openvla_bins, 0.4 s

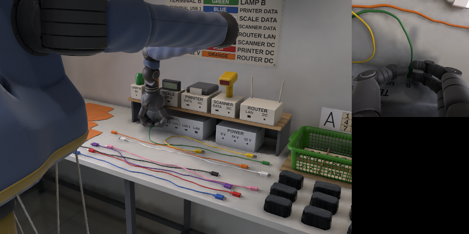R -102 43 1687, 3 89 45, -91 -16 37, 5, tips 0 -15 158, 15 11 159, -15 12 160. Base. Camera 662, 0 -94 -35

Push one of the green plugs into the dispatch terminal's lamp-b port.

129 127 129 128 128 128 0 128 128 128 128 128 128 128 128 128 128 128 128
